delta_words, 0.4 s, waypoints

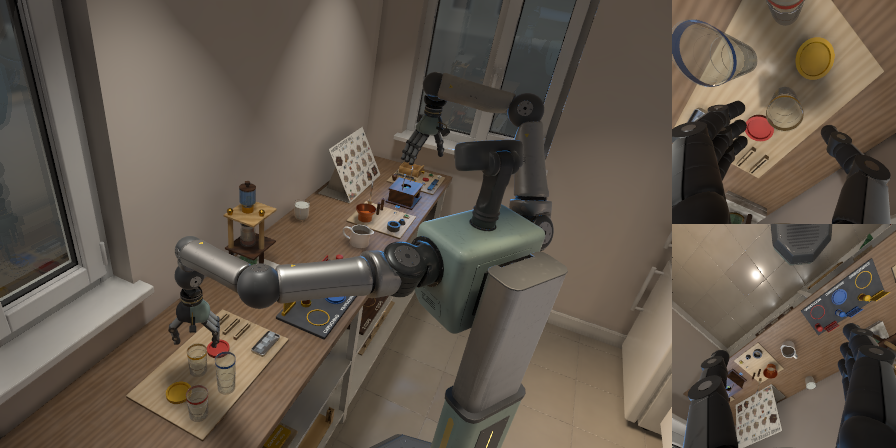R 368 637 1563, 0 100 0, -87 0 -50, 126, tips 0 -75 145, 23 74 147, 0 74 147, -23 74 147. L -320 1048 1027, 1 100 0, -99 1 -17, 87, tips 0 53 145, 23 -52 146, 0 -52 146, -23 -52 146. Base. Camera 1198, 5 52 85, 100 -9 0

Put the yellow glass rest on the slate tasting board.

R right 0 L left 29 down 52 near 73 tipaway 0 open 1t500500500i500499500m500500500r500500500 B500500500
